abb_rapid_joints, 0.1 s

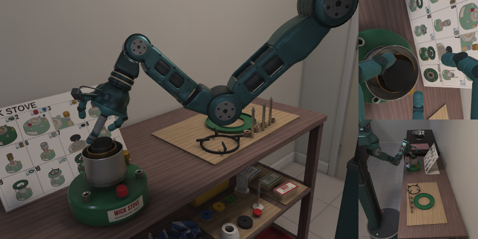R joints -53 40 95 22 -103 89, 445 466 239, 59 25 -77, 69 -65 31, 78, tips 0 -48 152, 41 24 152, -41 24 152. Torso joints 742. Base. Camera -282 750 557, 72 -57 -39, -64 -77 -6
MoveAbsJ [-52.5,40.2,95.1,21.9,-102.5,89.1], vmax, fine, tool0;
g_MoveTo 78.2;
Set_thumb [0.0,-47.5,152.4];
Set_index [40.9,23.6,152.2];
Set_middle [-41.2,23.8,152.2];
Set_torso [742.1];
Set_base [0.0,0.0,0.0];

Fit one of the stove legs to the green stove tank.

MoveAbsJ [-50.9,38.0,99.7,23.8,-103.3,91.2], vmax, fine, tool0;
g_MoveTo 66.0;
Set_thumb [0.0,-39.0,152.4];
Set_index [33.4,19.1,152.2];
Set_middle [-33.6,19.3,152.2];
